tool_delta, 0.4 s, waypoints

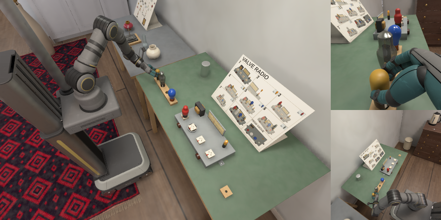R -93 757 867, 74 64 20, 27 0 -96, 24, tips 13 20 104, 20 56 105, 6 57 105. Base. Camera 835, -4 81 59, 100 5 0

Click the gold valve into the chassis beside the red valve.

R596530430513500489485t501517496i499492498m500491497 B500500500
